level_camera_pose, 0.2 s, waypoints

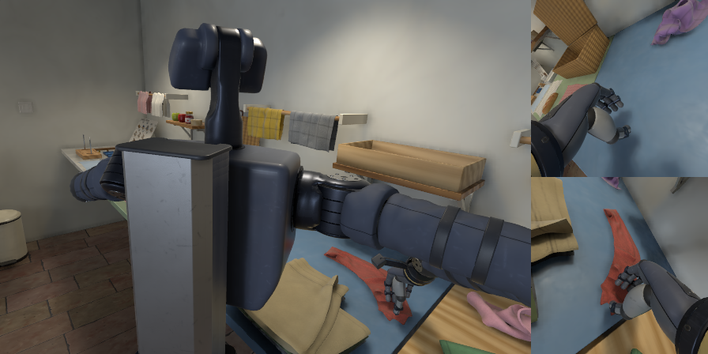R 371 520 659, 0 100 -1, 11 1 99, 33, tips 15 23 124, 21 71 125, 4 71 125, -12 71 122, -28 73 109. L -195 459 1054, 0 100 4, -16 4 -99, 38, tips 15 -20 124, 21 -73 125, 4 -73 125, -13 -74 121, -28 -76 109. Base. Camera 556, 1 27 96, 100 -5 0
R593630415500600499511501599033t500500500i500500500m500500500r500500500l500500500 L451615513500600504484504401038t500500500i500500500m500500500r500500500l500500500 B500500500

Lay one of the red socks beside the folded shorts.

R593631414501600500511500599033m500501500r500499500l500499500 L451615513500600504484504401039i500499500
